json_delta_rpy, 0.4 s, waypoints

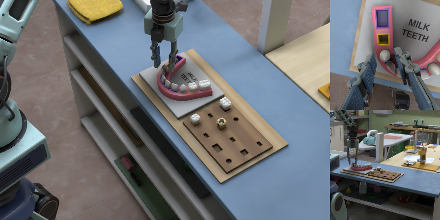R 583 11 83, 0 1 -100, 33 -94 -1, 36. Base. Camera -233 -851 1239, 45 48 -76, 71 -70 -2

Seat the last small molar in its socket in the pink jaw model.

{"arm": {"position": {"x": -9.1, "y": -24.9, "z": 26.9}, "rotation": {"roll": -0.1, "pitch": 0.3, "yaw": -5.3}}, "base": {"forward": -0.2, "left": 0.0, "turn_left": 0.0}}
